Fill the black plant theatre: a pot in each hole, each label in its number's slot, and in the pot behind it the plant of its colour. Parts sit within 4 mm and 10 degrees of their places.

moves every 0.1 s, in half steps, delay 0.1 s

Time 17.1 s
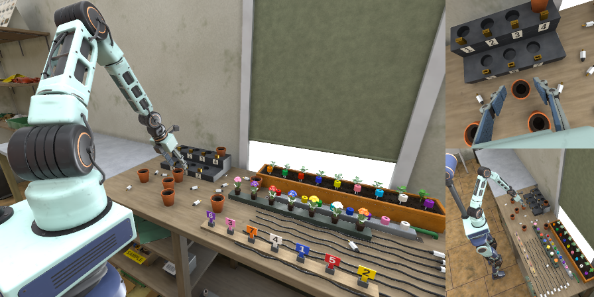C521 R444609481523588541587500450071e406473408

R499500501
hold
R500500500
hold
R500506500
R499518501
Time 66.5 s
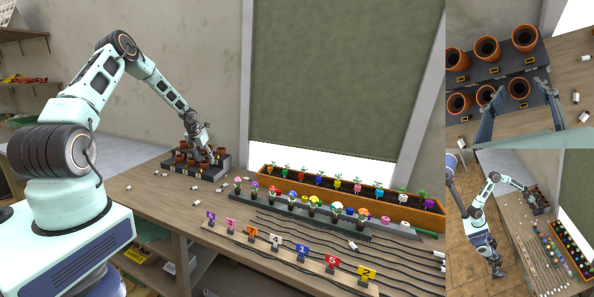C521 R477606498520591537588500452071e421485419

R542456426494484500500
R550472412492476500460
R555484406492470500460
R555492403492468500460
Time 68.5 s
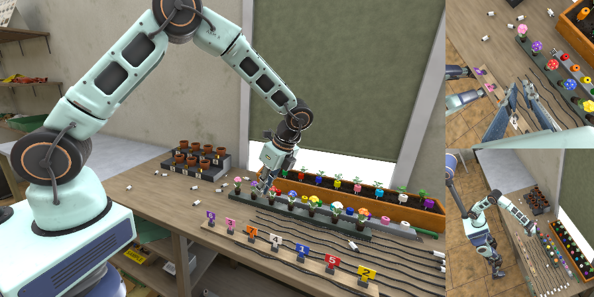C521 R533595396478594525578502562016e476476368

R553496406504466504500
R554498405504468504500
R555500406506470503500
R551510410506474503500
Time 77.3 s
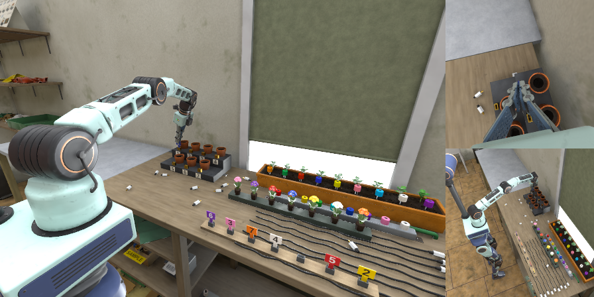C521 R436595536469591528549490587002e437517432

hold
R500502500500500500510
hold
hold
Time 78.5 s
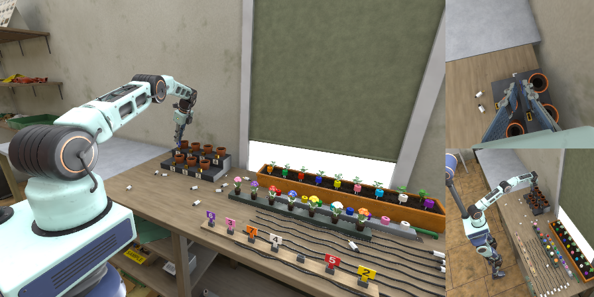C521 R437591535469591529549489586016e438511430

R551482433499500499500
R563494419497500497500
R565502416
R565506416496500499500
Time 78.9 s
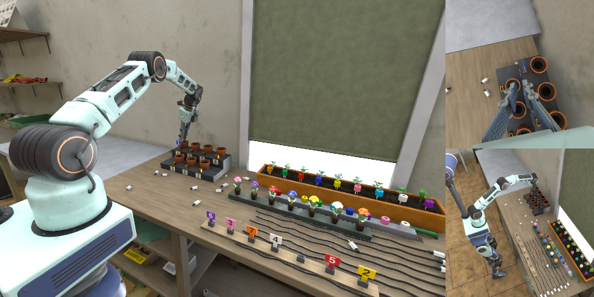C521 R448588520471591528549489586016e443493420

R565506413494500497500
R565504413494500494500
R567506414494500494500
R567506414494500497500
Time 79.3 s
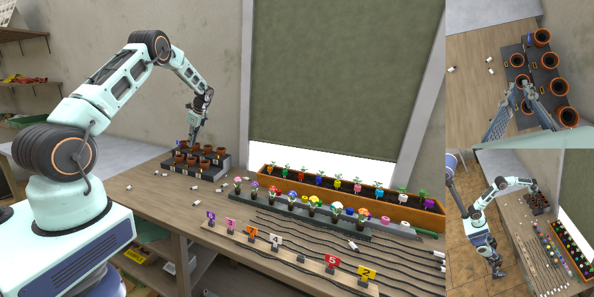C521 R461589503473592526549490586016e448485412

R567506414494500497500
R567506414493500496500e515476467
R565506416e514480469
R565506416496500496500
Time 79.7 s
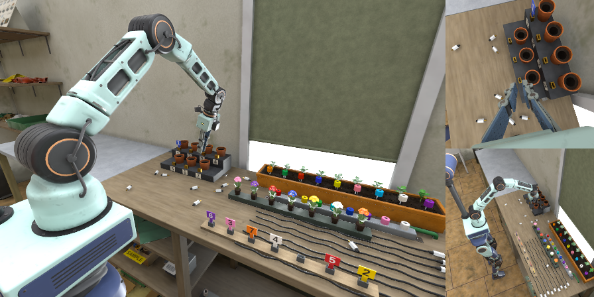C521 R477590481475594523549492587016e454478401

R568506413494500494500
R565504416
R565506416494500497500
R567506414496500496500
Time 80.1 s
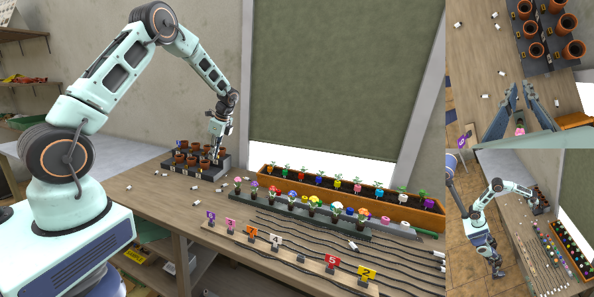C521 R490591465478595521549493587016e457475395

R565506416496500496500
R567506414496500496500
R568506413493500496500
R565504416494500497500
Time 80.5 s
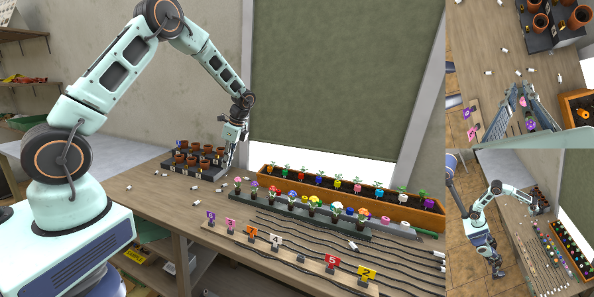C521 R505592445480596518549494587016e462474387

R565504416496500496500e520502477
R567506414496500496500e520504480
R565506416496500496500
R568506413496500496500
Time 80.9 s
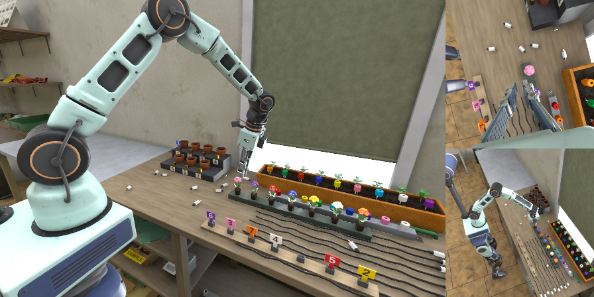C521 R519593427483597515549495587016e467474382

R567506414496500496500
R567506414496500496500
R567506414496500496500
R567506414496502496500
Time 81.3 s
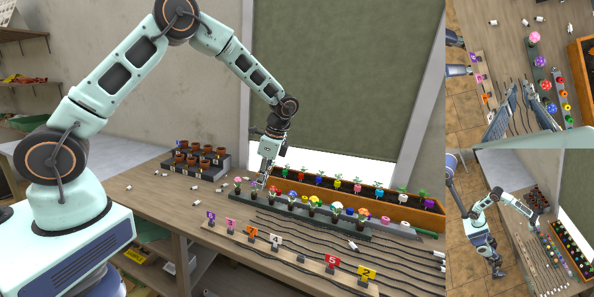C521 R536595405486598512549497587016e476478374

R567504414496502496500
R565504416496500496500
R565506416496500496500e531528477
R565506416496500496500
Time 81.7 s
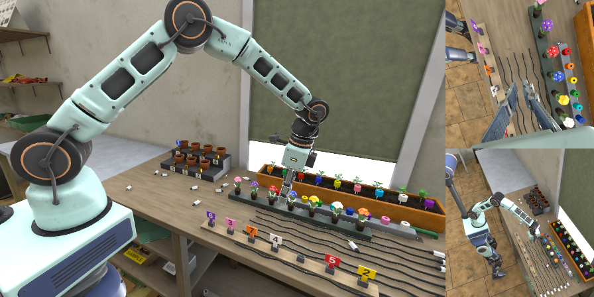C521 R551596386488599509549498587016e483484367

R567506417494500494500
R568504413
R567506414497500494500
R567506414497500494500
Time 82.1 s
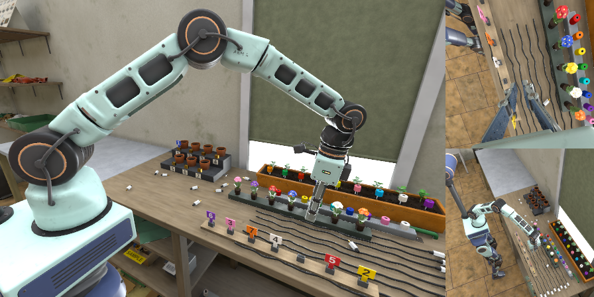C521 R565597367491599506549499587016e492493360

R567506414496500496500
R564510417
R560518421
R547524440500502497500
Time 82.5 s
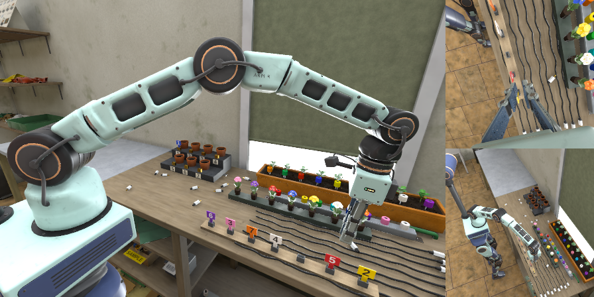C521 R579599348493600504549500587016e500509350

R529528467
R513524487
R504516496
R503506500
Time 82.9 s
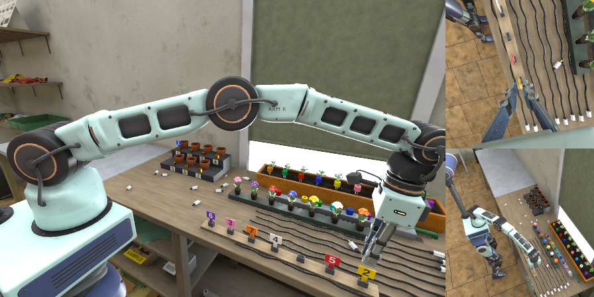C521 R584604341493600504550500587016e503517346

hold
hold
hold
hold
hold
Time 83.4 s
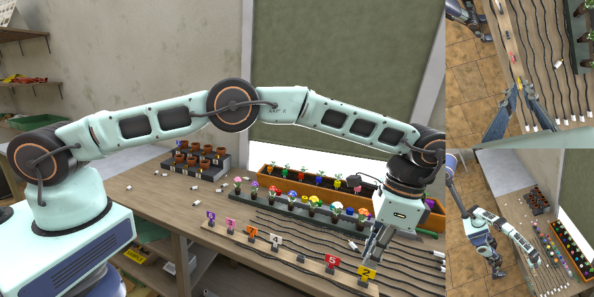C521 R585605341494600504550500587016e503517346

hold
R500498500
hold
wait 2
R500514500
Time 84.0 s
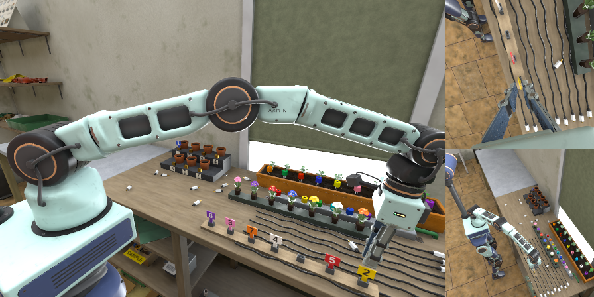C521 R585604341494600504550500587016e503517346

R500528500
R500534500
R501534499
R500522500
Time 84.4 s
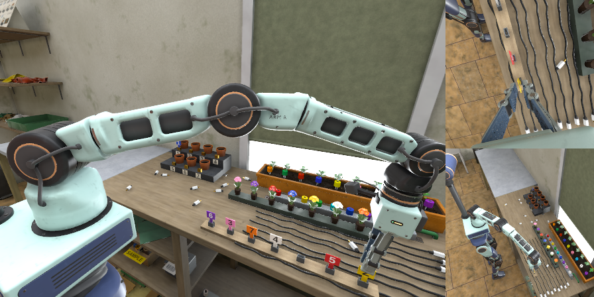C521 R585610341494600504550500587016e503519346

R500510500
hold
hold
R500500500500500500484
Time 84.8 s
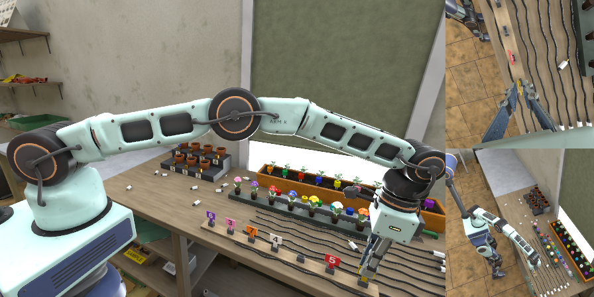C521 R585612341494600504550500587016e504521346

hold
hold
hold
R500498500
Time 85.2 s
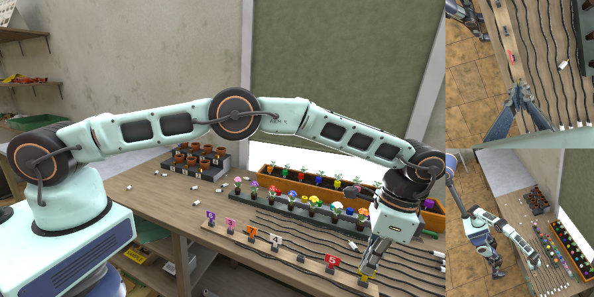C521 R584612341494600504550500587002e504521346

R500488500
R500476500
R499460501
R493452510
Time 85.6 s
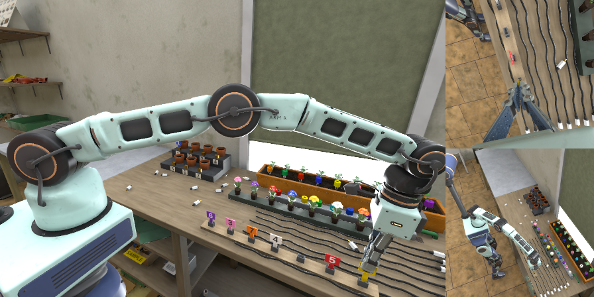C521 R585609341494600504550500587002e503519346

R478452531
R461460554e471420544
R449470573
R442478583500500500500
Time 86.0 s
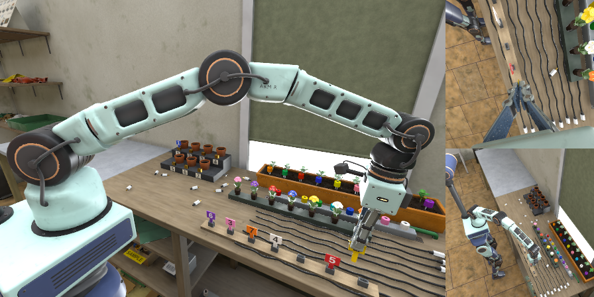C521 R577599352494600504550499587002e497502354

R439482583
R439484583503500500500
R440486584
R440484584
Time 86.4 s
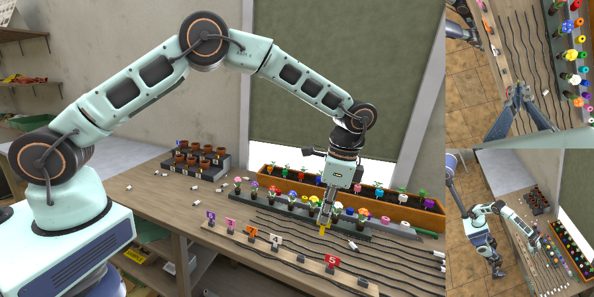C521 R564595371495600505550498587002e487487363

R440484584
R439486586501498501500
R440486584503498500500
R440484584503500500500e457470536
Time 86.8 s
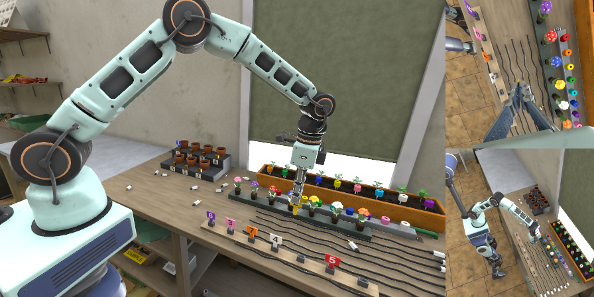C521 R551592389496600506549497587002e478479371

R440484584
R442486583
R442486583501500501500
R442484583503500500500
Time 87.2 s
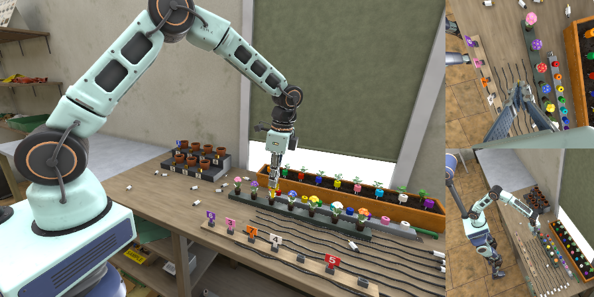C521 R538588408496600507549496587002e469474378

R440484584
R442486583
R447488574
R456488563
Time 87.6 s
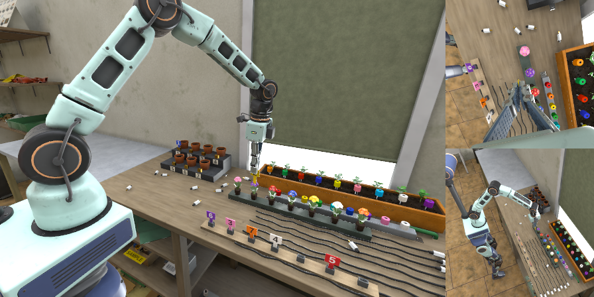C521 R525585426496600507549495587002e461471383

R467492546
R481496529503500500500
R492498511
R499498501
